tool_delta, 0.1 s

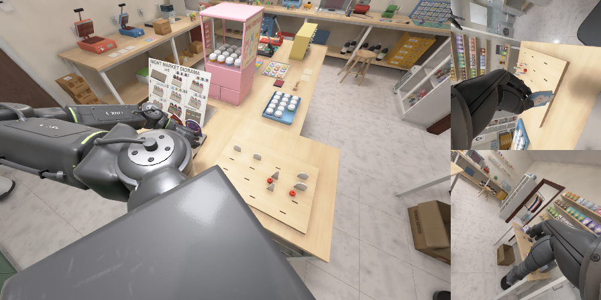R 550 160 -133, 32 92 21, 77 -39 50, 81, tips 13 -10 103, 18 89 104, 3 90 105, -11 90 102, -24 88 86. L -126 492 397, 37 83 41, -77 2 64, 1, tips 12 -32 104, 20 -45 105, 5 -45 106, -8 -35 49, -18 -34 45. Base. Head 57 54. Camera 1473, 0 80 59, 100 0 0

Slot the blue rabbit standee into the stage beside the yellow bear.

R500500500t500500500r500500500 L515565476476499463499t501494498i499503499m500503499r500500500l500500500 B500500500 E499500
